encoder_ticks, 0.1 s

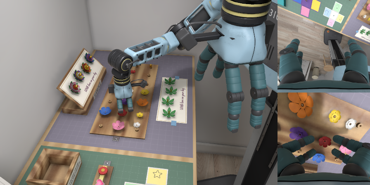R joints 20 32 -32 94 -143 95 122, 448 -236 32, -1 0 -100, 5 100 0, 37, tips 19 -26 111, 19 26 111, -19 26 111, -19 -26 111. L joints 140 63 -105 124 -54 103 -28, 330 220 440, 0 0 -100, 0 -100 0, 112, tips 19 66 131, 19 -66 131, -19 -66 131, -19 66 131. Torso joints 787. Base. Camera 534 523 715, -15 -77 -62, -98 20 -2
2272,2414,1686,3120,426,3128,3433,37,19,-26,111,19,26,111,-19,26,111,-19,-26,111,3643,2767,859,3461,1430,3218,1732,112,19,66,131,19,-66,131,-19,-66,131,-19,66,131,787,0,0,2048

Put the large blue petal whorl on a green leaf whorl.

2400,2347,1680,2910,416,3094,3397,37,19,-27,111,19,27,111,-19,27,111,-19,-26,111,3643,2767,859,3461,1430,3218,1732,112,19,66,131,19,-66,131,-19,-66,131,-19,66,131,787,0,0,2048
